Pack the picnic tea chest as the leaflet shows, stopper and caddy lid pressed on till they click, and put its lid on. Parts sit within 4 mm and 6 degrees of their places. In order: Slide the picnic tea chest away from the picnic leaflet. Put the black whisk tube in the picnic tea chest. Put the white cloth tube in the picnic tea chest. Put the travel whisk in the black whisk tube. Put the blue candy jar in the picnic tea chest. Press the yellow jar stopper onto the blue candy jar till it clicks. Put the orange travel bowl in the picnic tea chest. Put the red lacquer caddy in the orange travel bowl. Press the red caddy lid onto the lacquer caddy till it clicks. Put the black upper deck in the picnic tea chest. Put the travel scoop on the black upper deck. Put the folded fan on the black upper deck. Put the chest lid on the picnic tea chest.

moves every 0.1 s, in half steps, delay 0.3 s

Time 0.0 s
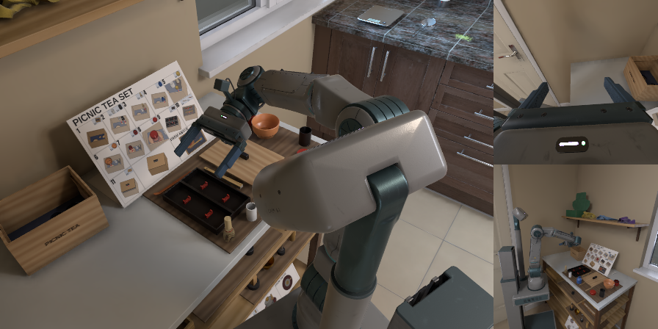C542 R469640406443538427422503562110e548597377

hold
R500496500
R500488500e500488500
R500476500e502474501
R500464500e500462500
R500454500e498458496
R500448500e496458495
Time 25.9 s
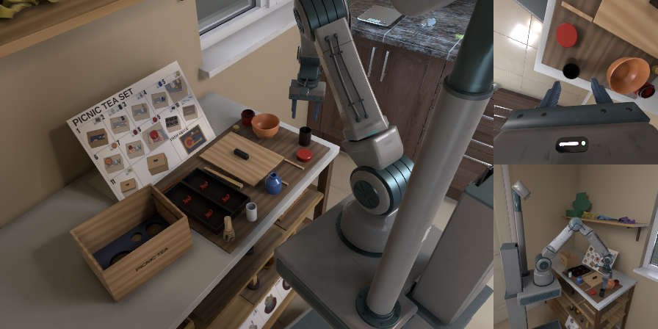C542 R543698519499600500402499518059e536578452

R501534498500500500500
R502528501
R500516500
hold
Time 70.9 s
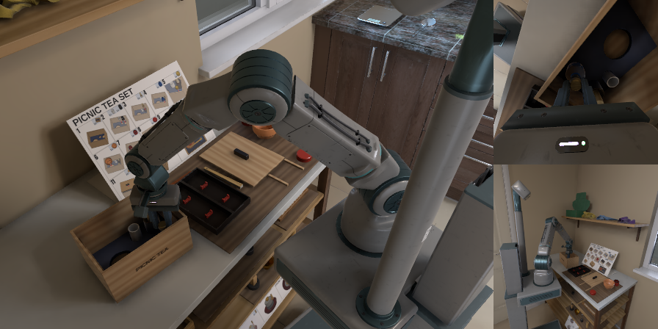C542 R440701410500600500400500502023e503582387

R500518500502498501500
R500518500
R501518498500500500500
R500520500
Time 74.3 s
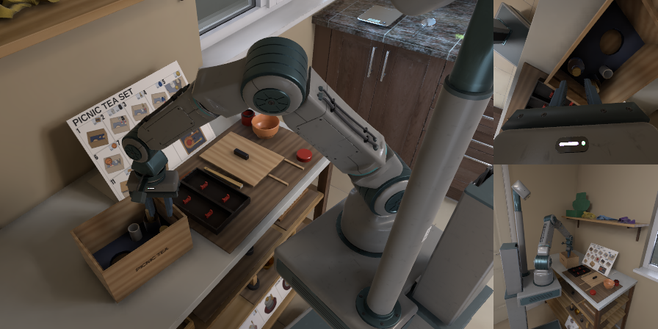C542 R441687413499600501400499502034e509577386

R557502595
R557504595500502500511
R559508596
R559510596500500500510
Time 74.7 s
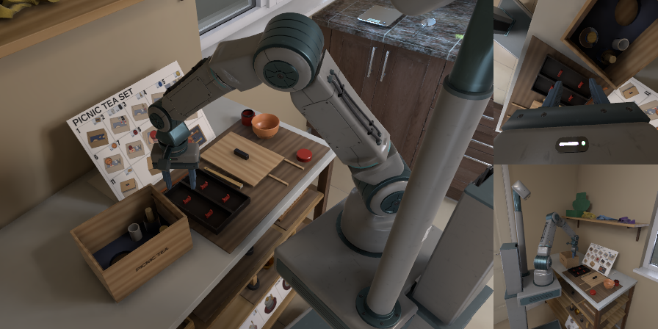C542 R453684433500600500400500502052e514572395

R557510595503500500500
R557510595503500500510
R557512595
R557514595500502500511
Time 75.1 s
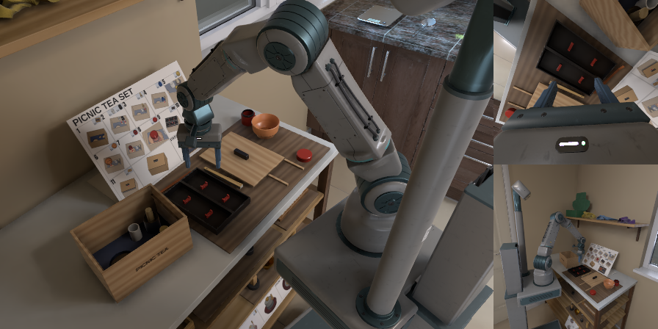C542 R466686454500600499400500502073e517570406

R557514595
R557514595503500500510
R557514595e498520555
R557516595500500500506e498524558
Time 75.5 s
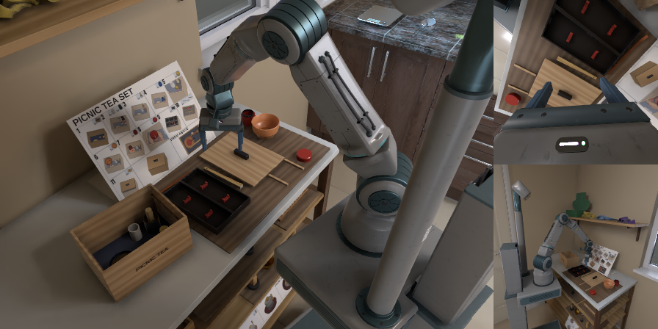C542 R478689475500600500400500503094e518572417

R557516595500500500500
R556516597
R556518594
R556520594501500498500
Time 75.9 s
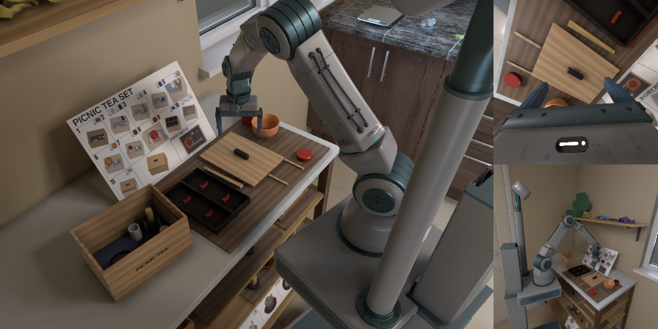C542 R491692496500600499400500503110e517576430

R556520594
R553520587
R543520570
R530516548
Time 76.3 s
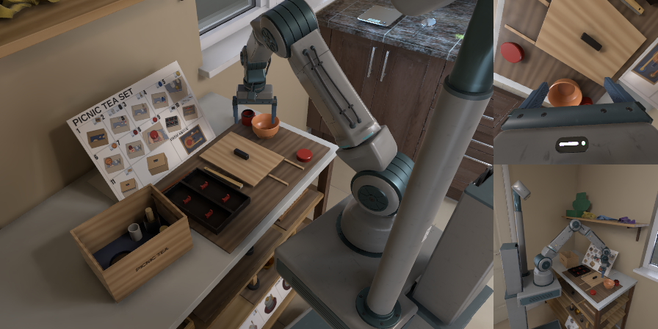C542 R503697517500600499400500503110e519583445

R514510525
hold
hold
hold
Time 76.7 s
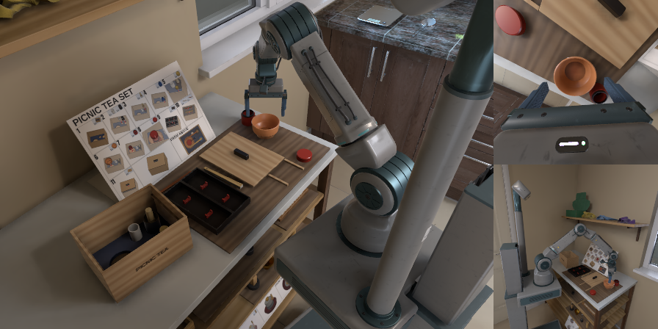C542 R511701530500600499400500503110e522591457

hold
R500522500
R498546499503502500500
R500552500
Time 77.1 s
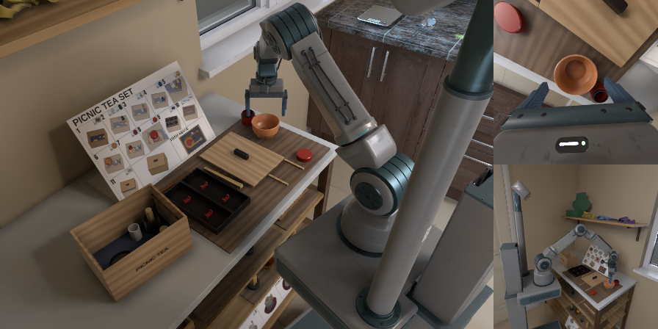C542 R511701530500600500400500503110e522591457

R500538500500500500500
R500520500
R500508500
hold
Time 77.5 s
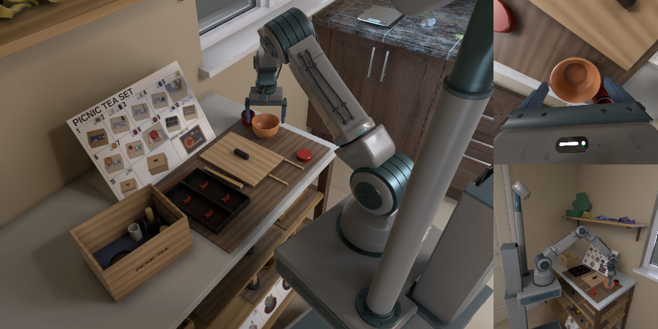C542 R511710530500600500400500504110e521595460

hold
R500498500500500500460
R500498500500500500460
R500500500500500500460
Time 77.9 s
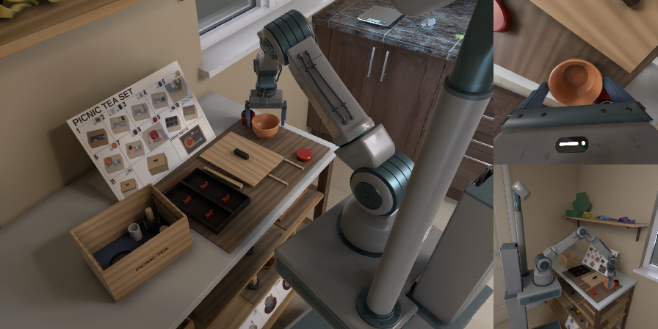C542 R511711530500600500400500504110e521596461

R502500501500500500490
R500500500500500500490
R500500500500500500490
hold
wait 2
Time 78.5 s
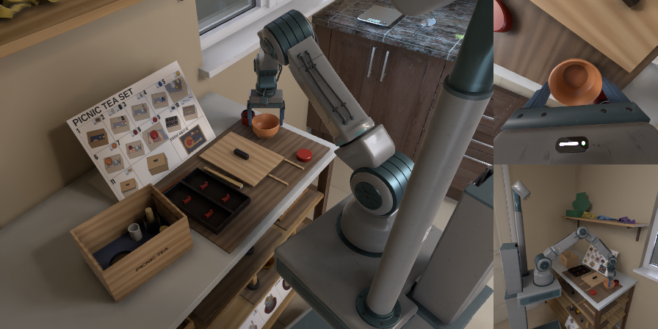C542 R511711530500600500400500504098e521596461

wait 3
R491478489
R479456470
R461450445500502500500
R447456426500504500500e476458434
R439460417500504500500
R436462415500504500500
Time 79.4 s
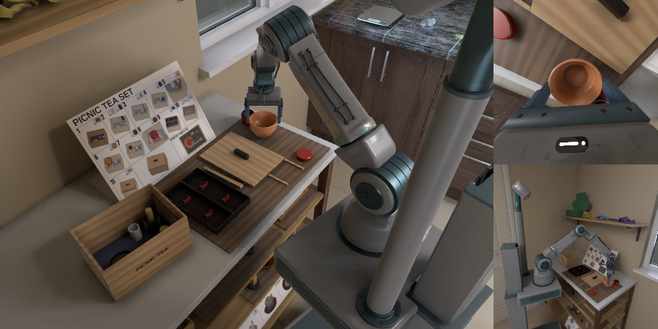C542 R508705526500600500400500504098e520592457

R437464416497504500500
R437468416497504500500
R436470415
R437468413500504500500
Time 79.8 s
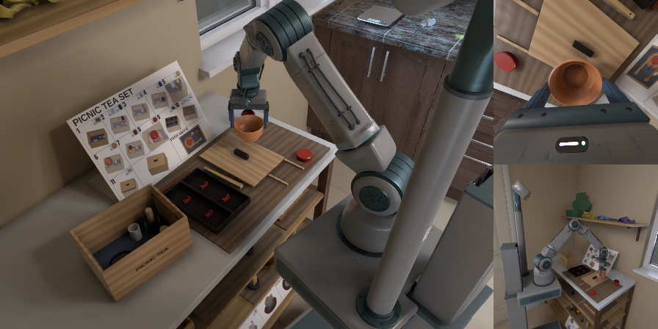C542 R494697508500600501400500507098e516583442

R437468413499504502500
R436470415497504500500
R436472415e491488440
R436472415500502500500
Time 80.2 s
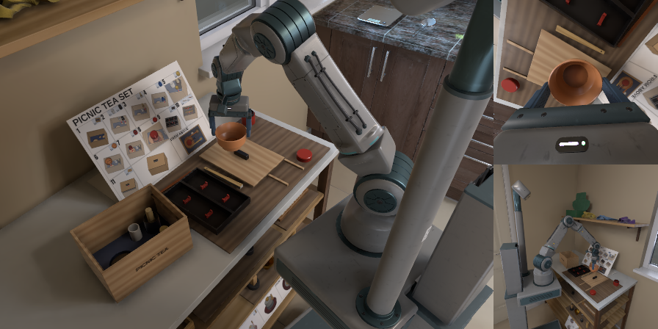C542 R481690489500600501400500510098e515577428

R437474413500504500500
R437474413499504502500
R434474413499504502500
R434474413
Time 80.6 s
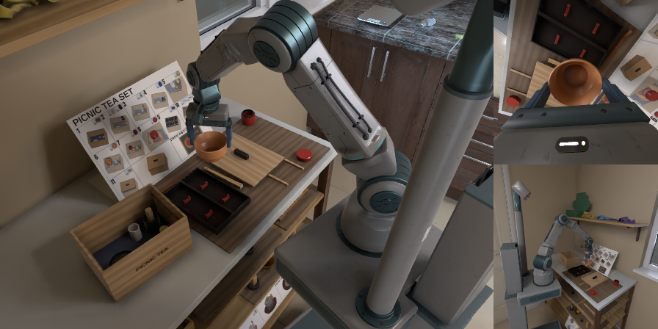C542 R467684470500600501401500512098e514574415

R437476413498502499500
R437476413498504499500
R434478413e485512455
R434478413499502502500e483514456
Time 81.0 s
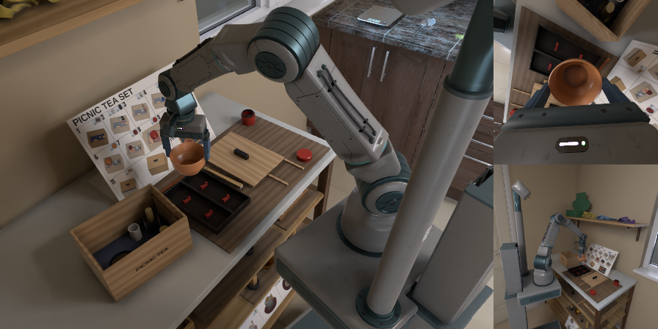C542 R453678451500600501401500515098e513573404

R435480412499504502500
R435480412
R435482412500504500500
R435486412
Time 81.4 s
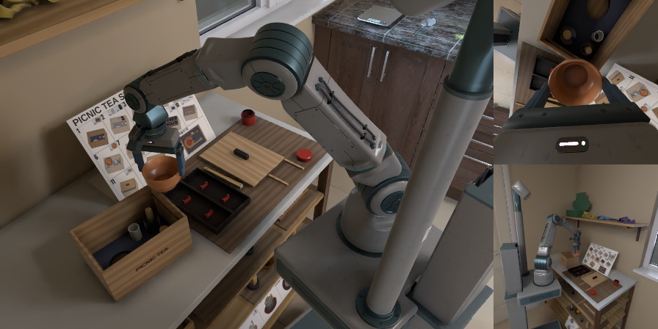C542 R438674432500600500402500518098e510575395

R434492411500502500500
R434500413499502502500
R441522424499504502500
R454548440
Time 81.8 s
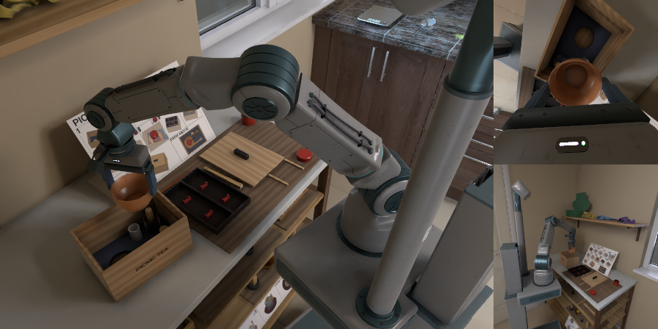C542 R424671412500600501402500520098e505580387

R473578466
R490600490
R498606503e471544489
R499602504e473546490
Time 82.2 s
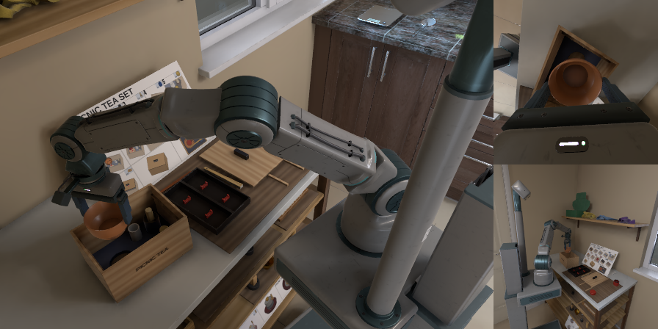C542 R413678397500600500403500523098e497590381

R500582500502500501500e478536497
R502558501e484526498
R502528501
R502508501
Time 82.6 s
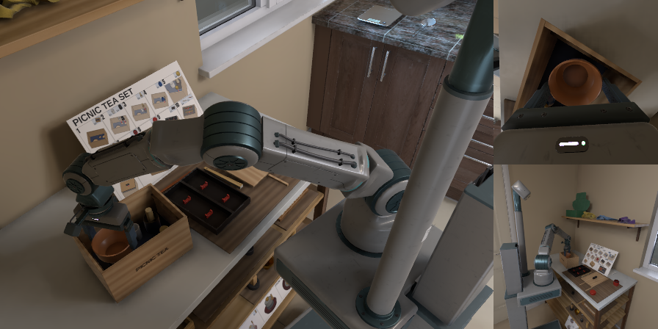C542 R412701397500600500403500522098e491600379

hold
hold
hold
R500504503501500498500
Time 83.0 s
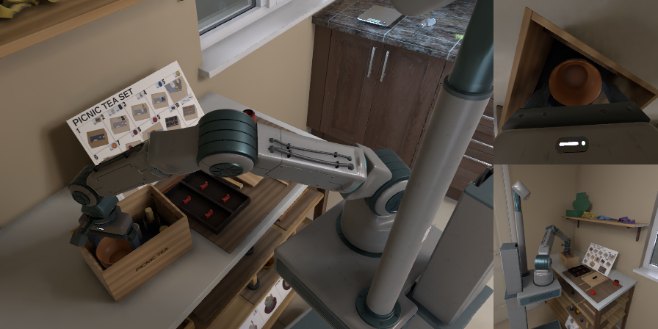C542 R413707397500600500403500523098e489603378

R499510504502500497500
R499514502502500497500
R500518500
R502518501
R502516501
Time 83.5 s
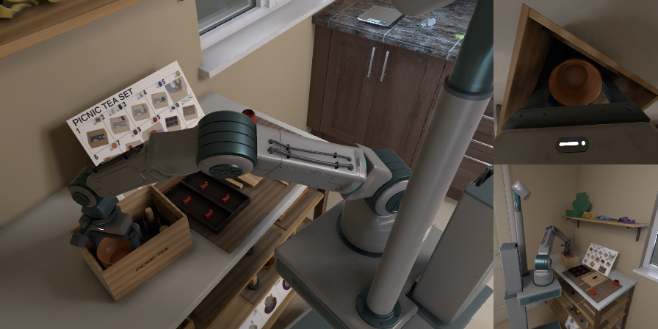C542 R413708397501600501403501523098e488605378

R500510500
hold
hold
hold
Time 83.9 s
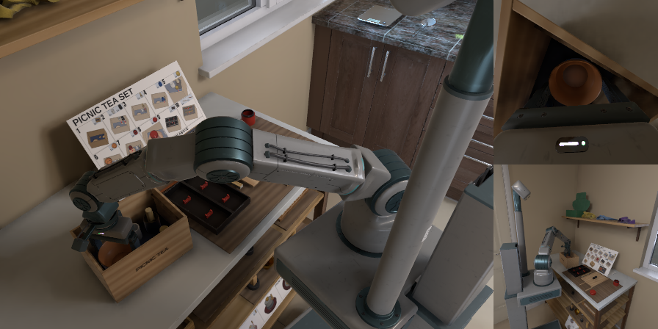C542 R413712398502600502403501523098e487607378

R500500500500500500511
hold
hold
hold
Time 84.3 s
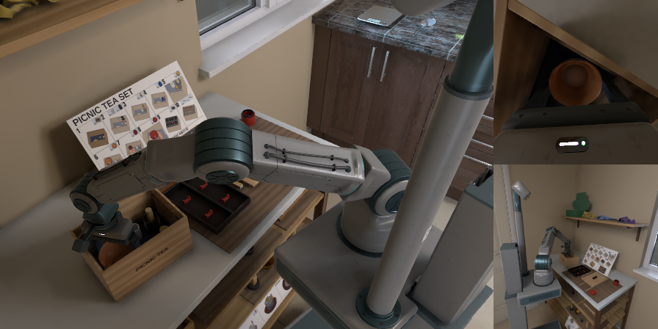C542 R413712397501600502403501523100e486607378

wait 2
R502472501
R503442500
R503414500
R505406503
R515412523500496500500
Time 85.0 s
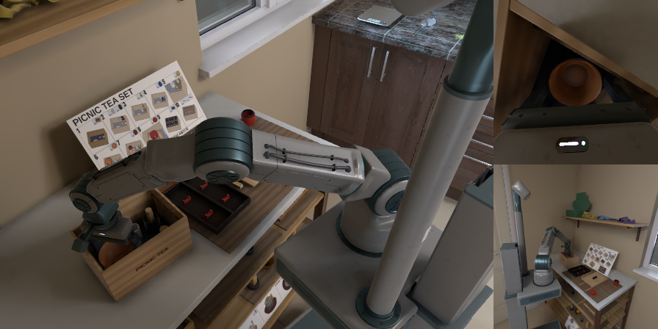C542 R412710398502600502403501523109e487606378

R528430547500490500500
R539458572500486500500
R546482587500484500496
R551496593500484500500
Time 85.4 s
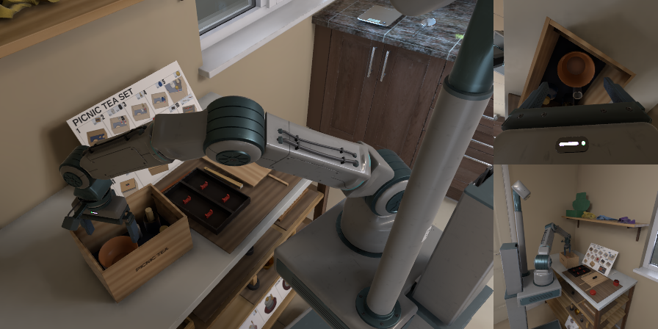C542 R414691399501600502402501521109e493596379

R554500593500484500496
R554504593501482498500
R551504593501482498496e513484541
R551506593500484500500
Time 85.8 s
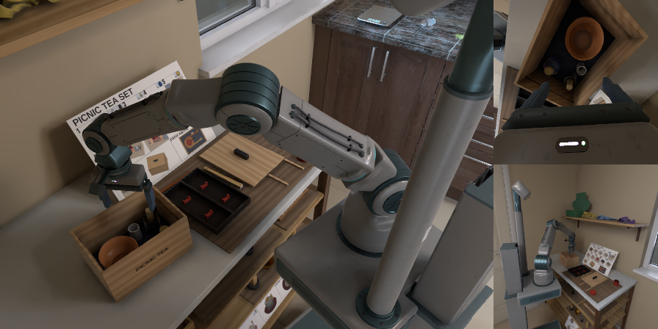C542 R423685417500600502400500510105e498587388

R551506593500484500496
R551508593500484500500
R551508593500484500496
R553510592500484500500
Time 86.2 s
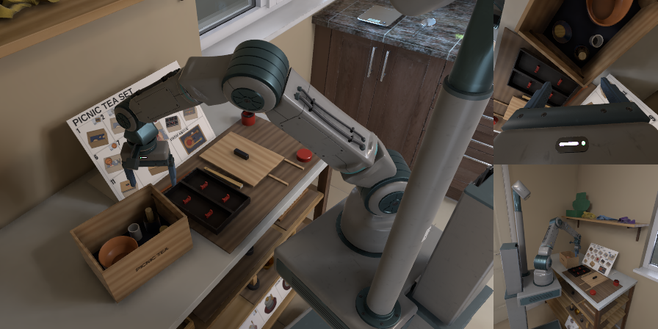C542 R434686437501600502400501497097e502582398

R553510592501484498496
R553510592501484498500
R551510593500482500496
R551512593500482500500
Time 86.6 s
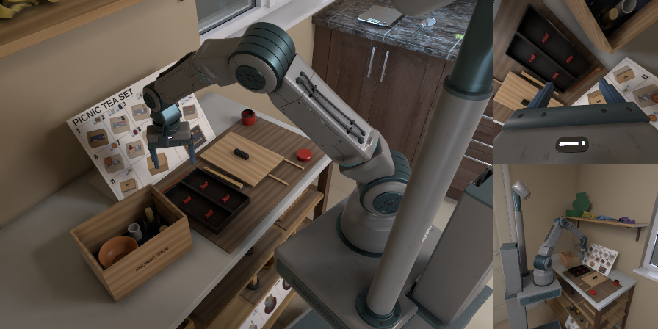C542 R445688457500600501401500484089e505581410

R551512593500484500496
R551512590500484500500
R551512590503484500496
R553514592503484500500e509520553
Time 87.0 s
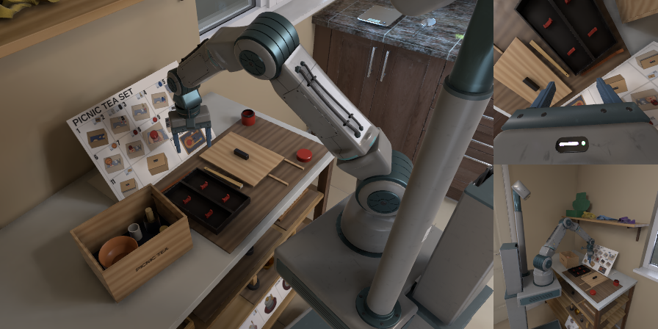C542 R456690478500600501404501471081e507582423

R551514593500482500497
R550514592500482500500
R553514592500484500500
R551514590501484498500
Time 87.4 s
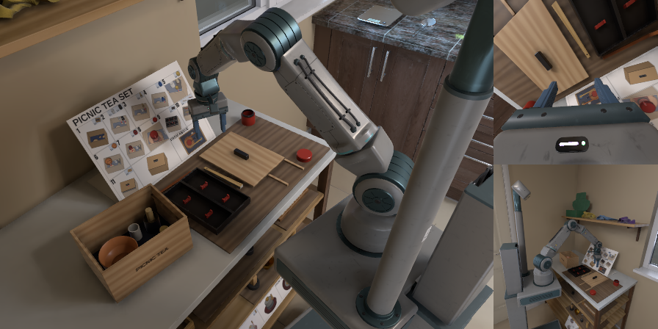C542 R467693498500600501409501459073e510585435

R550514592501482498500
R551516590500482500500
R551518590500484500500
R549518589500484500500
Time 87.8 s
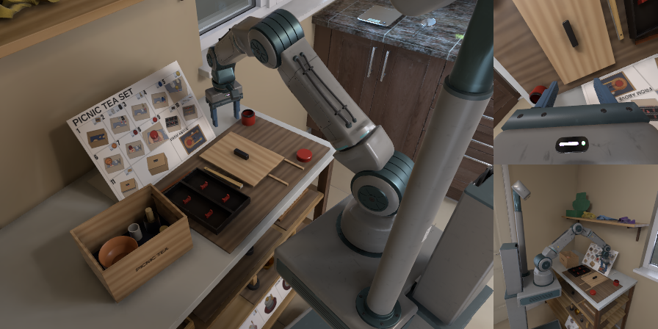C542 R478697518500600500415500448070e513591449

R546518584502484501500
R537518566502488501500
R525516545501492498500
R513508524501494498500
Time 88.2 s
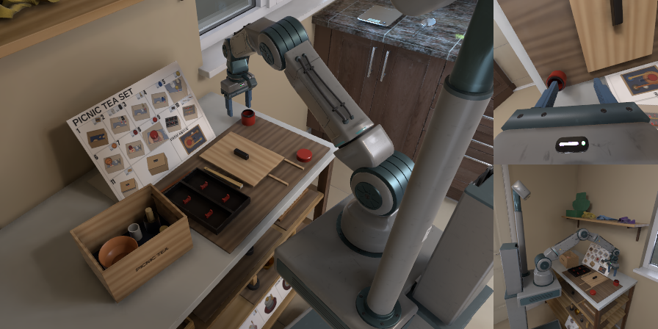C542 R489700538500600500422500437070e519602464

hold
hold
hold
R500520500
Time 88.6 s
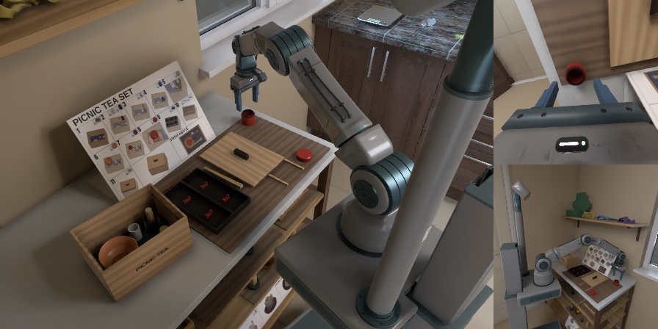C542 R495704549500600500427500432070e523609471

R500540500500502500500
R500544500
R500536500
R500532500
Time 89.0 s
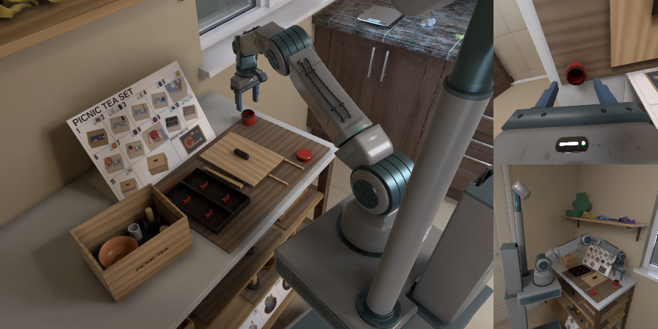C542 R495705549500600500427500432070e523610472

R500530500
R500518500
R500504500
hold
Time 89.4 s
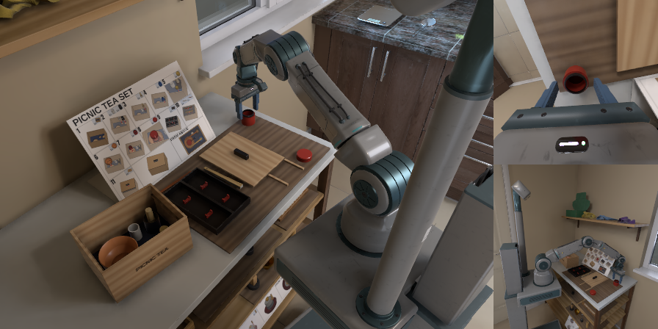C542 R495714549500600500426500432070e522614473

R500500500500500500460
R500500500500500500460
R500500500500500500460
R500500500500500500490
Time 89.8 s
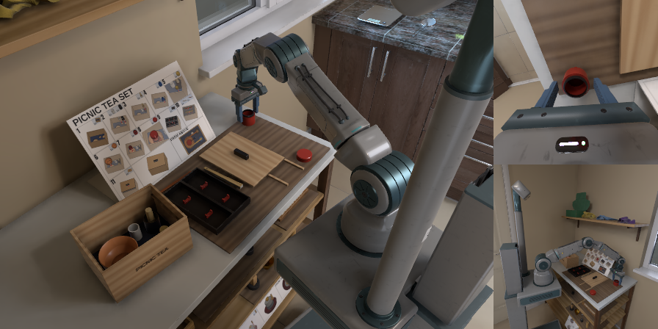C542 R495716549500600500426500432070e522615474

R500500500500500500490
R500500500500500500490
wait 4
R494478488
R485458470e487458471
R469452443
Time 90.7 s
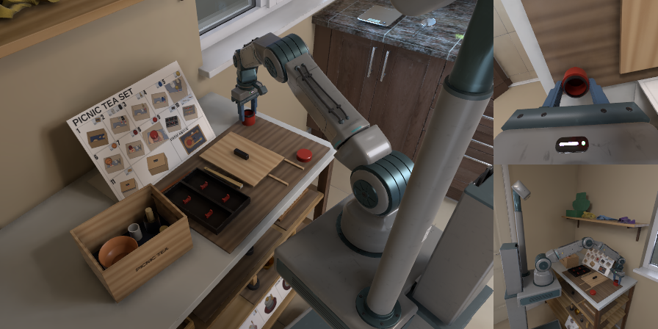C542 R495716549500600500426500432051e522616474

R459460424500500500500
R453464415
R452466409
R450468408
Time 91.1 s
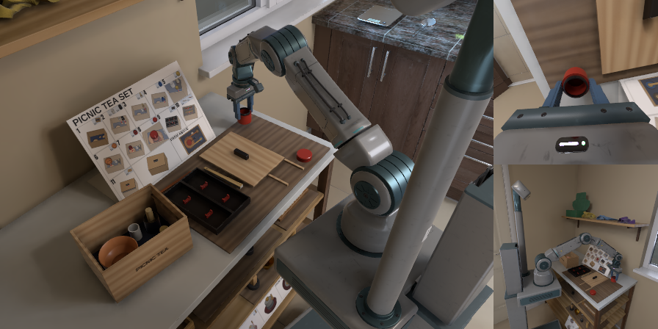C542 R490708540500600501427500432051e519608468

R449470410
R451472411
R451472411499500502500
R449472410
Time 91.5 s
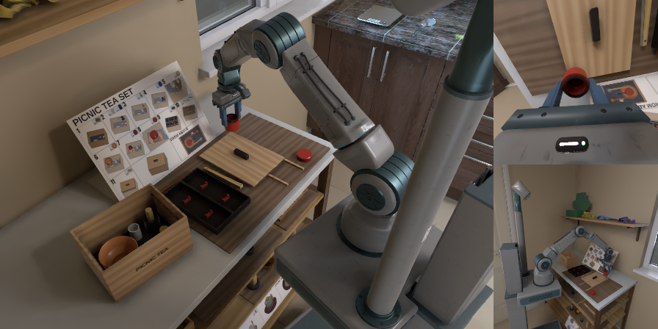C542 R480701520500600501427501432051e515595454

R449474410
R449474410e484476440
R449474410
R450476408497502500500
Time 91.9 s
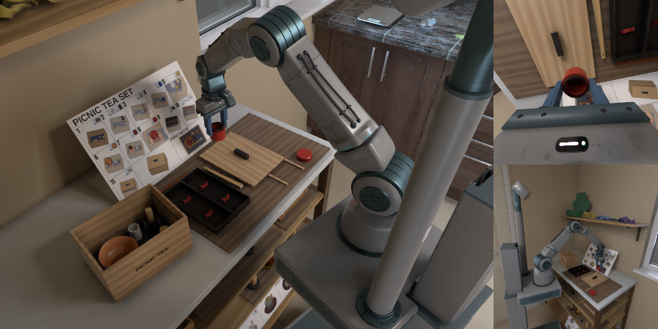C542 R469695501500600501427500432051e512586441

R450478408
R449478410
R447476408
R449478407
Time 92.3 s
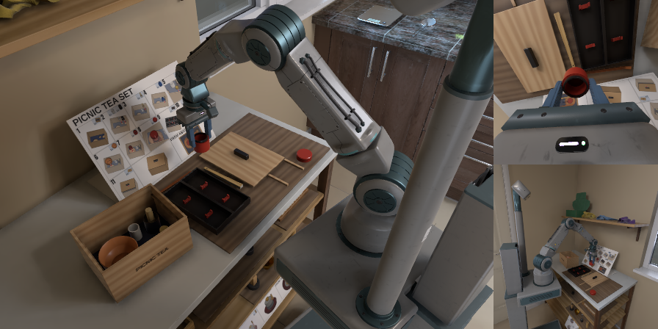C542 R458689480500600500426500432051e510581428

R447478408
R447478408
R449480410
R450482408e487504453
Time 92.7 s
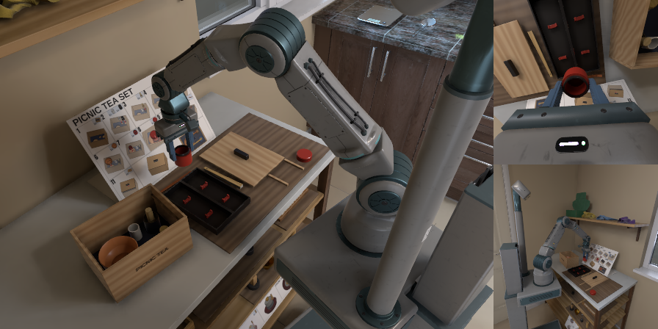C542 R447684460500600500426500432051e509578418

R449482407498498499500e485508452
R447482408
R447484408
R449488407
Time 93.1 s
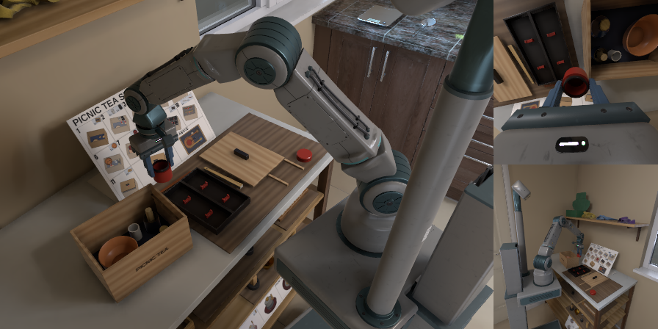C542 R435680440500600500426500432051e507578407

R449490407
R446492407
R447500408
R453520417
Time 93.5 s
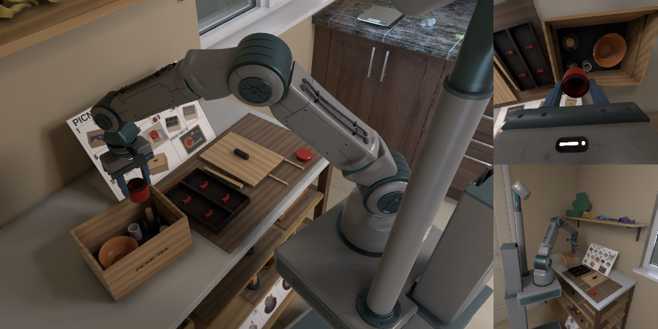C542 R424677420501600500427501432051e503581399

R461544430
R476572461
R491594489
R499602502
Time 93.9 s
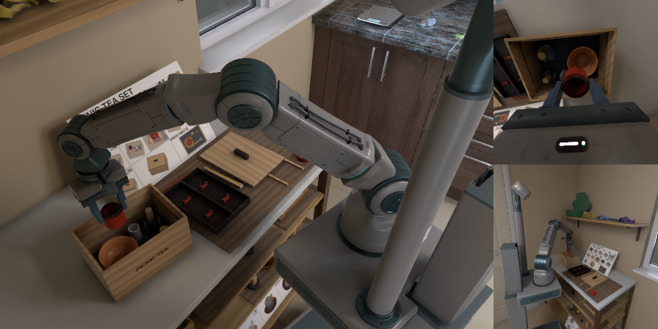C542 R414680401501600500427501432051e497588391

R500598503e474542491
R500580500e477538491
R500556500
R500528503
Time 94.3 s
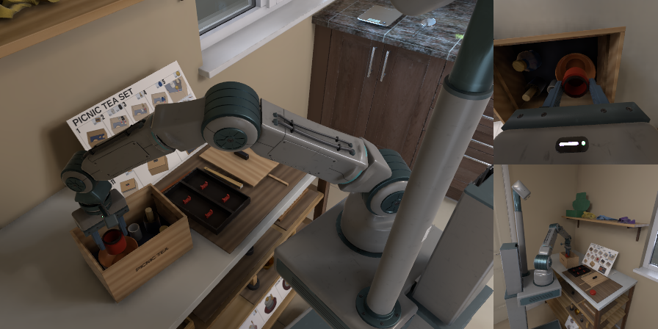C542 R412700398501600500427500432051e490597388

hold
R500500500
hold
R500500500
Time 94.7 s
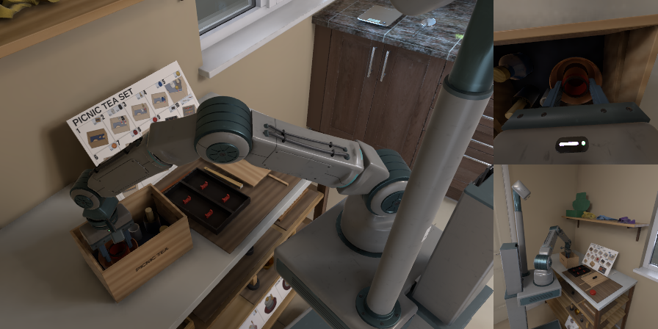C542 R412710398500600500427500432051e487603387

R501506498502500501500
R501514498
R501518498
R500518500
R500512500
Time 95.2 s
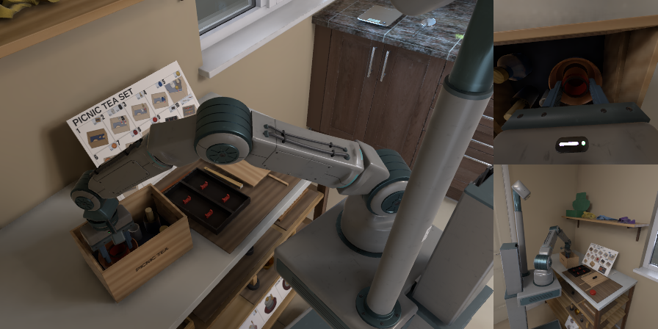C542 R412712397500600500427500432051e487604387

R500504500
hold
hold
R500502500500500500510
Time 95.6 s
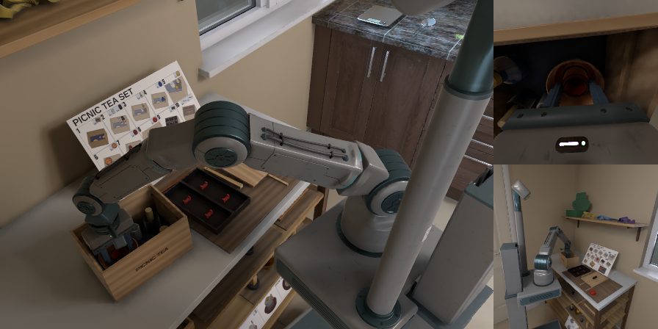C542 R412714397500600501427500432051e486605387

R500502500500500500509
hold
hold
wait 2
R500470500
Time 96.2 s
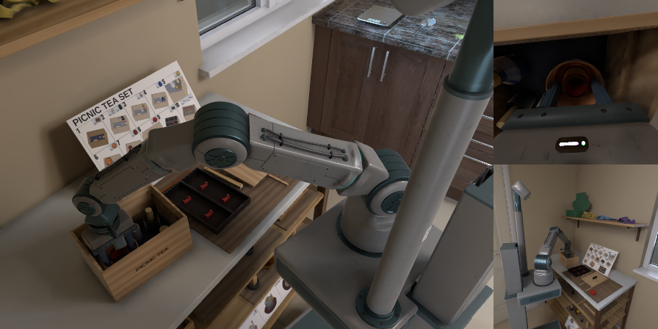C542 R412715397500600501427500432060e486606387

R502438501
R503410500
R504398501
R515400510500502500500
R531414522498506499500
